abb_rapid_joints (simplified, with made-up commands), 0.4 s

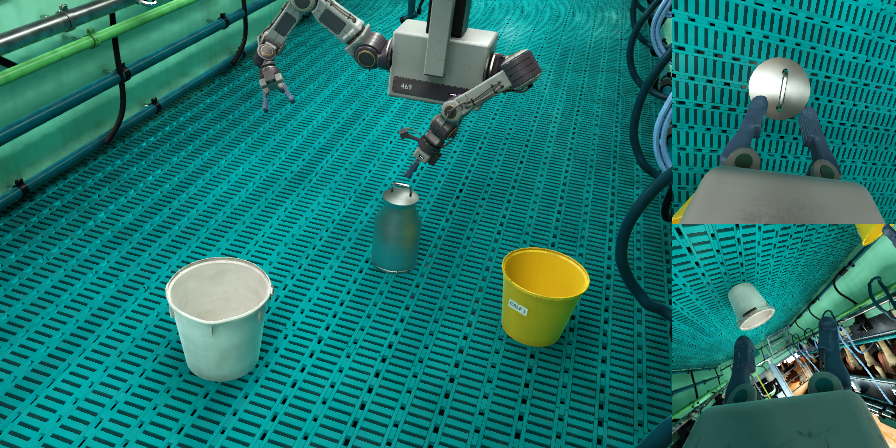R joints 164 46 -81 107 -75 -39 120, 247 -448 464, 60 55 -58, -44 83 33, 72. L joints 116 12 48 125 21 2 99, 265 0 342, -4 -44 -90, -100 8 0, 36. Torso joints 17. Base. Camera 2067 378 1286, -80 -27 -53, -35 94 5
T_ROB_R: MoveAbsJ [163.7,45.9,-80.5,106.7,-74.8,-39.0,120.3], v10, fine, tool0;
T_ROB_R: g_MoveTo 72.0;
T_ROB_L: MoveAbsJ [115.5,12.4,47.6,125.3,21.2,2.4,99.5], v10, fine, tool0;
T_ROB_L: g_MoveTo 35.6;
Set_torso [16.7];
Set_base [0.0,0.0,0.0];

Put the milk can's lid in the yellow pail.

T_ROB_R: MoveAbsJ [163.6,45.9,-80.5,106.8,-74.8,-39.0,120.2], v10, fine, tool0;
T_ROB_L: MoveAbsJ [104.7,4.8,45.2,116.0,18.9,7.6,97.2], v150, fine, tool0;
Set_base [0.1,0.0,0.0];
